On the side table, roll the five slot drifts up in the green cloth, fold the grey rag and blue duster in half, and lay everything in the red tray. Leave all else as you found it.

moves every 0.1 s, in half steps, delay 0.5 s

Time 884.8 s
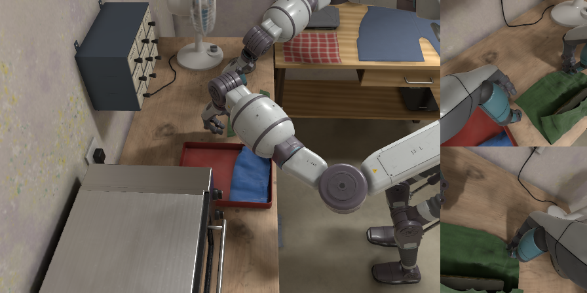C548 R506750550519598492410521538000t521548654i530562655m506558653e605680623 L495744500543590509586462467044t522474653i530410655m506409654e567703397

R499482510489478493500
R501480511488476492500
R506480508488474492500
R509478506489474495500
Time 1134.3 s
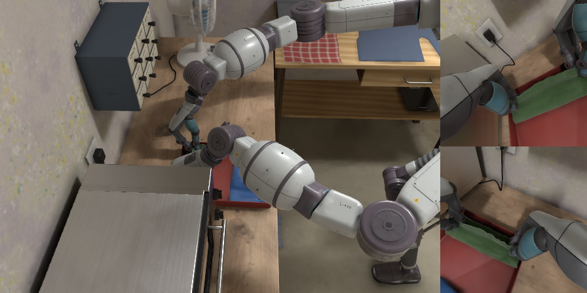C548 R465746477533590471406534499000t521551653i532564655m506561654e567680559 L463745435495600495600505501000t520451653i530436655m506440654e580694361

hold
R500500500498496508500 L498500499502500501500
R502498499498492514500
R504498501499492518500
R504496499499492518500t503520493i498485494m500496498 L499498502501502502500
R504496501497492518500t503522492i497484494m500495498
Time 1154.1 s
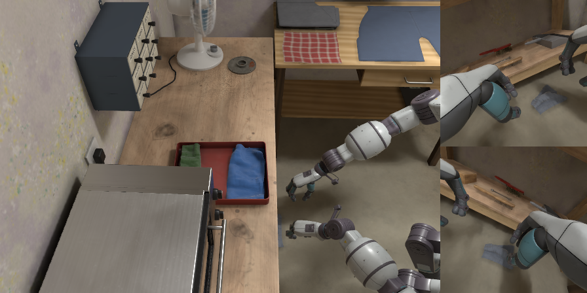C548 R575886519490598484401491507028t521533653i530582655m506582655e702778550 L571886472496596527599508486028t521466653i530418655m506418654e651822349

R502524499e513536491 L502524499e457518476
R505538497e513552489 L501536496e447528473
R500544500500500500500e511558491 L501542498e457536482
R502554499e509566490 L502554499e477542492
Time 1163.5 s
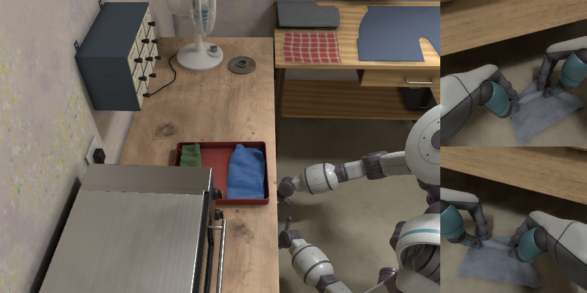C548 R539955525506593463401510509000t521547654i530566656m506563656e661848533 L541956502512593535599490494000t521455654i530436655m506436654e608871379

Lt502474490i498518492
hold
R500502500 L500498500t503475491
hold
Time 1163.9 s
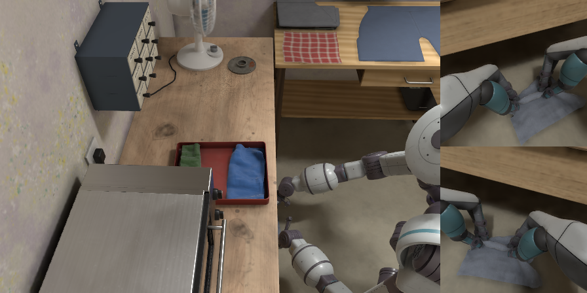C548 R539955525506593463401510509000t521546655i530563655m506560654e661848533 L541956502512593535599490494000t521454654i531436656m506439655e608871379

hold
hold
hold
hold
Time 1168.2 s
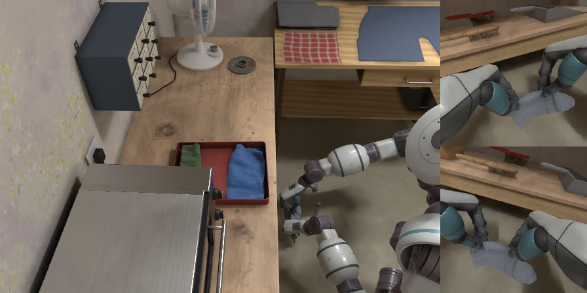C548 R568922523506593463401510509000t520547654i527564655m506561654e699834553 L569923499512593535599490494000t521453654i528435655m506439654e619873365

R500496500 L500496500
R500488500e504498495 L500488500e494492498
R500480500e505494489 L500480500e494482498
R500474500e504488486 L500474500e498476499
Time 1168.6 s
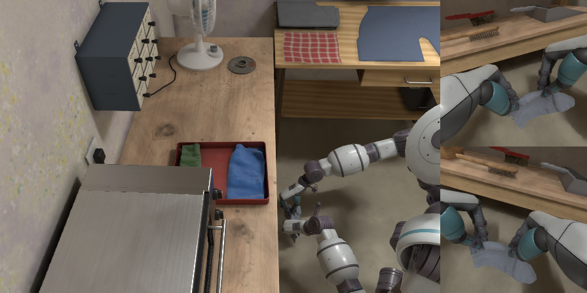C548 R568922523506593463401510509000t520547654i527564655m506561654e699834553 L569923499512593535599490494000t521453654i528435655m506439654e619873365

R498468501e503480488 L502470501e500470500
R500462500e503474488 L499462502e500464500
R500454500e503468488 L498454501e500458500
R498448499e505464489 L498448499e502456501
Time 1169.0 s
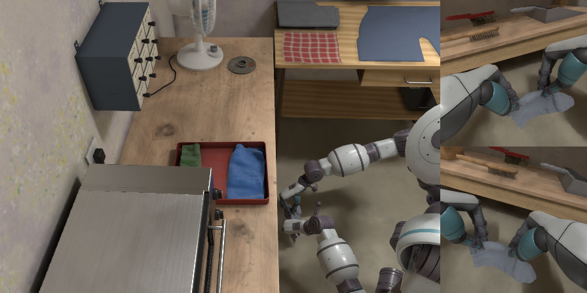C548 R568921523506593463401510509000t520547654i527564655m506561654e699833552 L569922499512593535599490494000t521453654i528435655m506439654e618871365

R498442499e505460491 L500444500e502454501
R498450501e503460490 L500450500e502454501
R499454502e501460488 L500454500e502454501
R500458500e501460488 L500458500e502452501
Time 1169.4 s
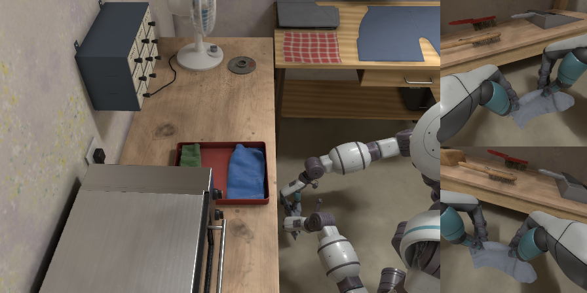C548 R568913523506593463401510509000t520547654i527564655m506561654e700828550 L569914499512593536599490494000t521453654i528435655m506439654e618864365

R500456500e501458488 L498456501e502450501
R498458499e501458488 L498456499e502450499
R498456499e501458488 L500456500e502450499
R499458502e501456488 L500458500e501450498
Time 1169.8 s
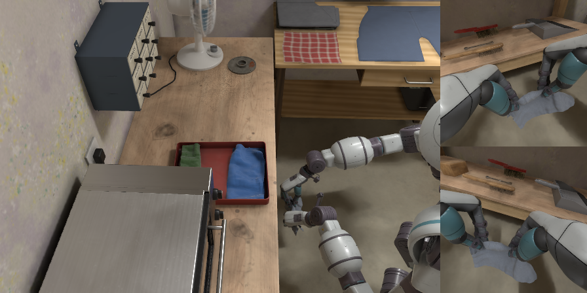C548 R568902523506593463401510509000t520547654i527564655m506561654e701819547 L569903499512593535599490494000t521453654i528435655m506439654e619854365

R499458502502500501500e501456490 L498456501e501450498
R500460500e501458490 L498458499e502450499
R500456500e501458488 L500456500e502450499
R500456500e501458488 L500458500499500502500e502450499
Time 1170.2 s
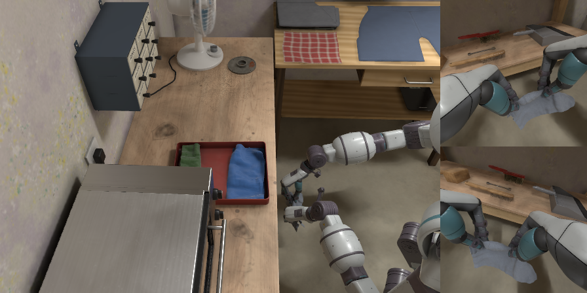C548 R567893523506593463401510509000t520547654i527564655m506561654e701810545 L569894500512593535599490494000t521453654i528435655m506439654e619844365

R500458500e499458489 L500460500e501450498
R500458500e500458492 L500458500500500500500e502452499
R500458500e500458492 L498456499e502454499
R500460500e500460492 L500458500e502454499
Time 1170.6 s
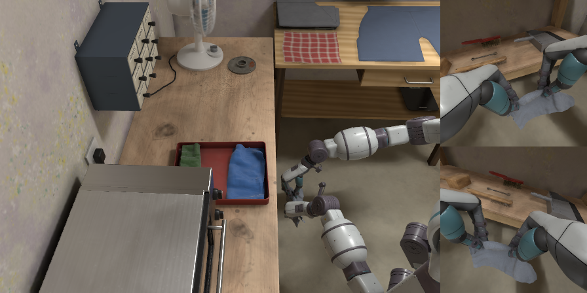C548 R567884523506593464401510509000t520547654i527564655m506561654e701801543 L569885500512593535599490494000t521453654i528435655m506439654e619833365

R500462500e499460489 L500462500e501454498
R500460500e499460489 L500462500e500454500
R500460500e498460491 L500460500e500454500
R500458500e500460492 L500456500e500456500
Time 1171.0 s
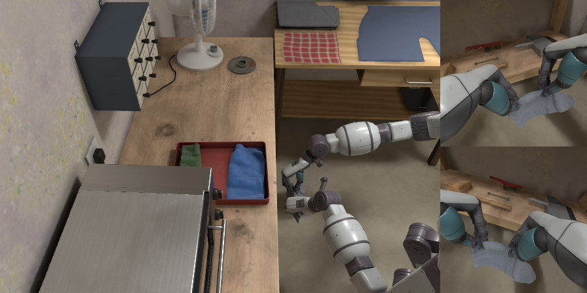C548 R567875523506593464401510509000t520547654i527564655m506561654e701795541 L569877500511593536599491494000t521453654i528435655m506439654e620825365

R500458500e500460492 L498456499e500456500
R500460500e500460492 L498460499e500456500
R499458502e500460494 L500460500e500456500
R499456502e500462494 L502458501e500458500
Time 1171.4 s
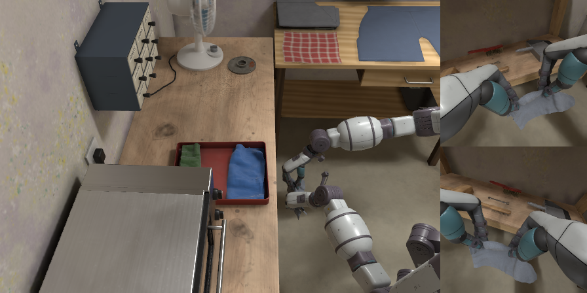C548 R567866523506593464401510509000t520547654i527564655m506561654e701784539 L569867500511593536599490494000t521453654i528435655m506439654e620813365

R500460500e500462494 L500458500e500458500
R501462498e500462494 L501460498e500458500
R501460498e500462494 L500458500e498458499
R500458500e500462494 L500458500e498458499
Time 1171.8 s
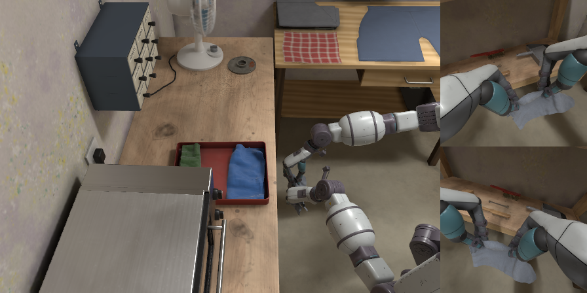C548 R567857523506593464401510509000t520547654i527564655m506561654e701776537 L569858500511593536599491494000t521453654i528435655m506439654e620804365

R500456500e500462494 L498456499e498458499
R500458500e500462494 L500458500e500458500
R500456500e500462494 L500456500e500458500
R499458502e500462494 L500460500e500458500
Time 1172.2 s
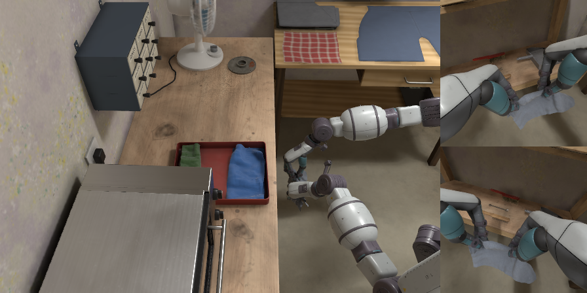C548 R567848523506593464401510509000t520547654i527564655m506561654e701768536 L569849500511593536599490494000t521453654i528435655m506439654e620795365

R499458502e500462494 L500460500e498458499
R500460500e500462494 L500458500e498458499
R501458498e500464492 L500458500e498456499
R501462498e499464489 L501462498e500456500
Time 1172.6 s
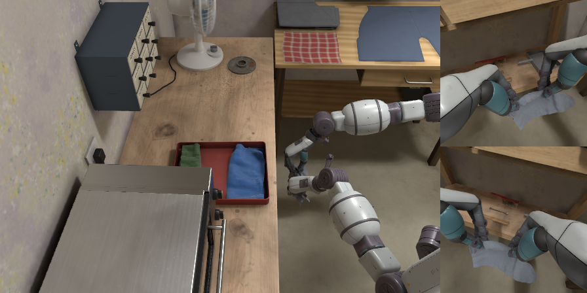C548 R567839523506593464401510509000t520547654i527564655m506561654e701760534 L569840500511593536599491494000t521453654i528435655m506439654e620786365

R502468499499500498500e497464487 L502468499e500456500
R502476501e497468487 L502476499e500460500
R502482501e499480489 L502482499e500472500
Re502492492 L502490499499500498500e500484500
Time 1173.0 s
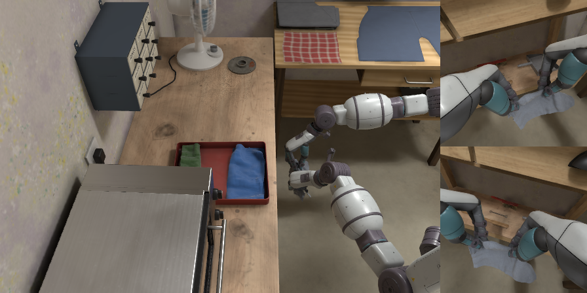C548 R567830523505593464401509509000t520547654i527564655m506561654e701752533 L569831500511593536599491494000t521453654i528435655m506439654e619777365

R502498499
R501498498 L500498500
hold
hold
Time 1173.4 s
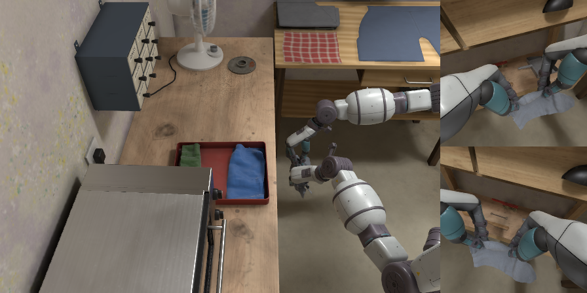C548 R568824523506593463401511509000t520547654i527564655m506561654e701745530 L569825500511593535599490494000t521453654i528435655m506439654e620769365

hold
hold
hold
hold
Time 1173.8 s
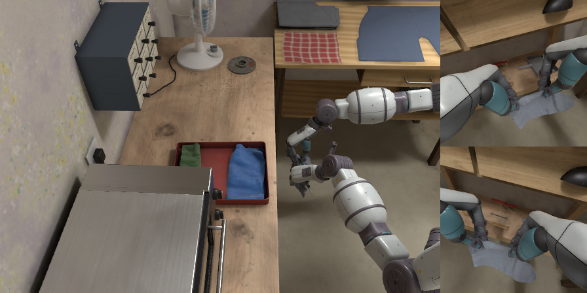C548 R568824523507593463401511509000t520547654i527564655m506561654e701745530 L570825499512593535599489494000t521453654i528435655m506439654e620768365

R502486501500502500500 L500486500
R504474501499502502500 L502472501501502502500
R508458500499504502500 L506456500501504502500
R511444499501506502500 L508446500499506502500
R514428502501506504500 L508428500499508502500e482492491
R516418500499506504500 L510416501501508504500e478490490
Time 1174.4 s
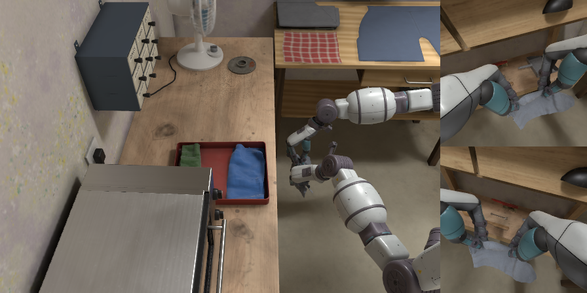C548 R568824522506593463401511510000t520547654i527564655m506561654e701745530 L570825499512593535599489494000t521453654i528435655m506439654e620768365

R516414500499508504500 L508410500501508504500e477490492
R513412497499508504500 L508412500499508504500e476492498
R511412497501508502500 L504410499499510504500e473490501
R509412498501508502500 L502412501501510504500e472490503
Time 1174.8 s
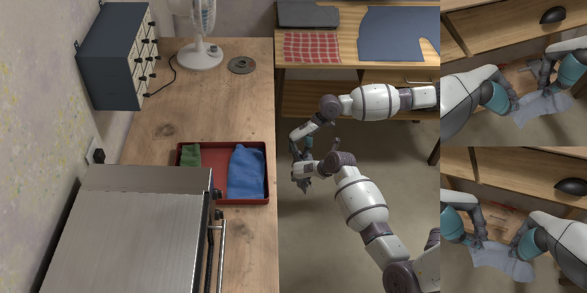C548 R570814522503593464401509513000t520547654i527564655m506561654e708743533 L571815499512593535599491491000t521453654i528435655m506439654e618768363

R506410500501508504500 L496410501501510502500e467486506
R504412499499510504500 L496410501501510502500e465484507
R502410501499510504500 L494410500501510504500e464482509
R500412500501508504500 L492412500501510504500e463482513
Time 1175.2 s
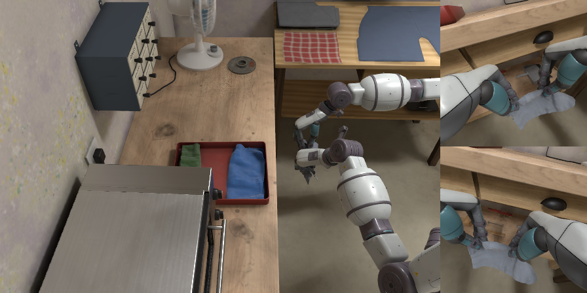C548 R573796522498593464402506519000t520547654i527564655m506561654e715738538 L573796499510593535599495485000t521453654i528435655m506439654e613766362

R500412500501508504500 L492412500501510504500e461480514
R498412499501510504500 L489410501501510504500e460478518
R496410499501510504500 L485410502501510504500e459476520
R492412500501510504500 L483412502501510504500e457474519
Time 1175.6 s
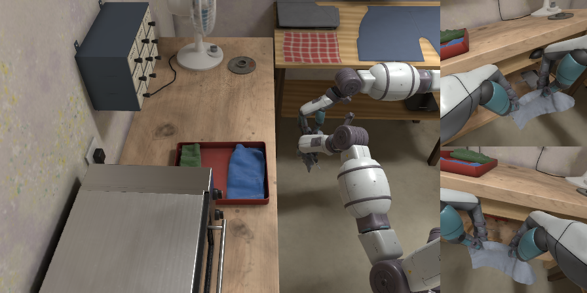C548 R574777522493593465403503526000t520547654i527564655m506561654e719734541 L572777499510593535597498478000t521453654i528435655m506439654e606763363

R485414500501510504500 L477414502501512504500e455470519
R480412499501510504500 L470416502501512504500e454468518
R476414498503510505500 L465418501501512504500e452464516
R471418500503512505500 L460422502501510502500i501519493e453464514
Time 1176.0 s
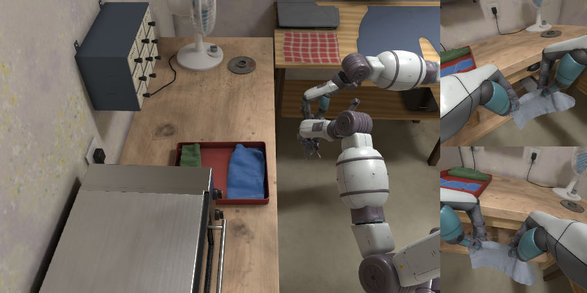C548 R574758522487593466405499532000t520547654i527564655m506561654e718730545 L570758499509593535596502471000t521453654i528435655m506439654e598758367

R467418499503512505500 L456420502503510503500e453462514
R465422499501512504500 L456424502503512505500
R467430499501510504500 L460432502503510505500
R473442501503508503500 L468444502501508502500
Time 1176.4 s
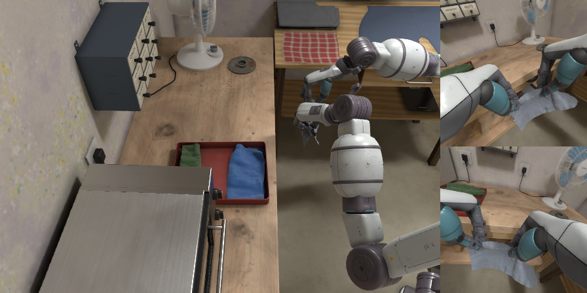C548 R571739522482593468408495539000t520547654i527564655m506561654e712728547 L565740499509593535593505463000t521453654i528435655m506439654e588752371

R482458499501506502500 L477458500501506502500
R487468501501504502500 L485470500
R494484500 L492484500502502501500
hold
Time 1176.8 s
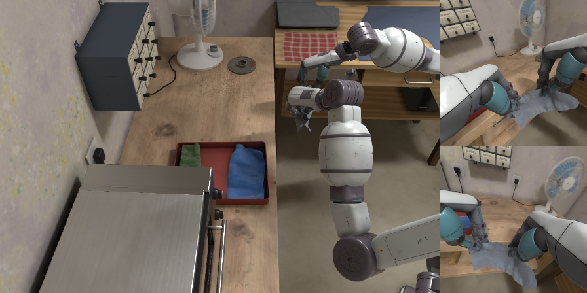C548 R564723522476593471412492547000t520547654i527564655m506561654e701725548 L556724500508593536589509456000t523453654i534437655m506441654e579744374

hold
R500500500
hold
hold
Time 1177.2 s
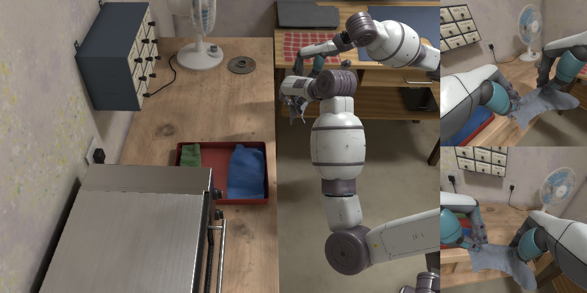C548 R560714522473593473414490550000t520547654i527564655m506561654e696724548 L552716500509593536587511453000t523453654i534437655m506441654e575740376

hold
Re502492507
Re510470523
Re519448538
